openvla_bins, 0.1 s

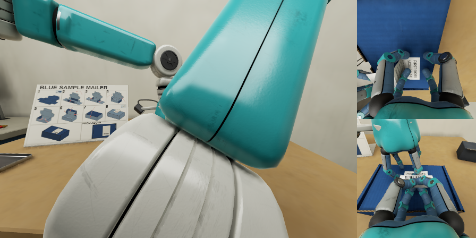R 10 59 274, 6 8 99, 71 70 -10, 0, tips 0 -5 121, 7 0 122, 0 6 122, -6 0 121. L -14 68 350, 9 96 25, -66 -14 74, 41, tips 0 27 123, 28 0 123, 0 -28 123, -29 0 123. Base. Head 0 14. Camera 245, 0 -97 -25

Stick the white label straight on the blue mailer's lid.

128 128 128 128 128 128 0 128 128 128 128 128 128 128 128 128 128 128 128 127 126 127 127 131 117 101 128 129 128 128 128 128 128 127 127 129 128 128 128 128 128 128 128
